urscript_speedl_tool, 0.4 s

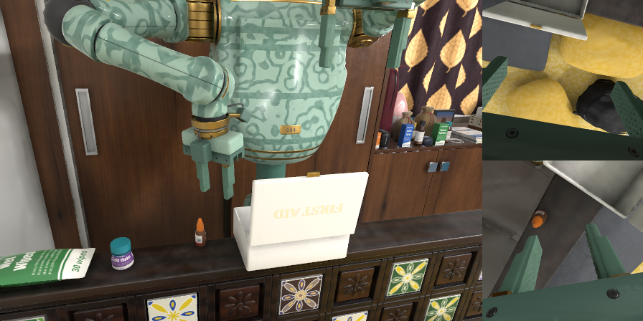R -43 276 564, 6 99 9, 84 -1 -54, 47. L 188 22 515, 0 100 0, 97 0 22, 110. Camera 427, 1 36 93, 100 -2 0

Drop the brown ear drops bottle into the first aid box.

speedl(in_tool([-0.081, -0.100, 0.072, -0.01, 0.51, -0.01]), a=5) # right
rq_move(145) # right
speedl(in_tool([0.000, -0.001, 0.000, 0.00, 0.00, 0.00]), a=5) # left
rq_move(0) # left
